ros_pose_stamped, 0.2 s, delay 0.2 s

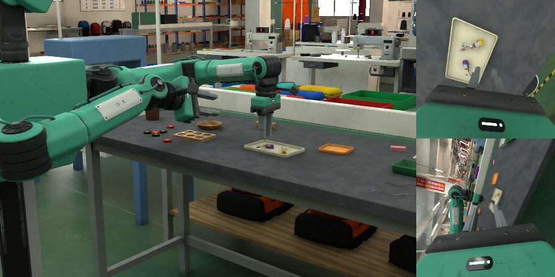R 469 335 202, 17 95 -26, 44 -31 -84, 36. L 443 610 68, -1 0 -100, 12 -99 0, 26. Camera 1403 -721 458, -65 72 -24, 74 67 -1
right_pose: {position: {x: 0.4694, y: 0.3351, z: 0.2016}, orientation: {x: -0.784, y: -0.134, z: -0.205, w: 0.571}}
right_gripper: {position: 0.0363}
left_pose: {position: {x: 0.4430, y: 0.6098, z: 0.0680}, orientation: {x: 0.998, y: 0.060, z: -0.004, w: 0.002}}
left_gripper: {position: 0.0261}

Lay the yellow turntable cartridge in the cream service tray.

right_pose: {position: {x: 0.4694, y: 0.3352, z: 0.2016}, orientation: {x: -0.784, y: -0.134, z: -0.205, w: 0.571}}
left_pose: {position: {x: 0.4396, y: 0.6076, z: 0.0430}, orientation: {x: 1.000, y: -0.027, z: -0.004, w: 0.002}}
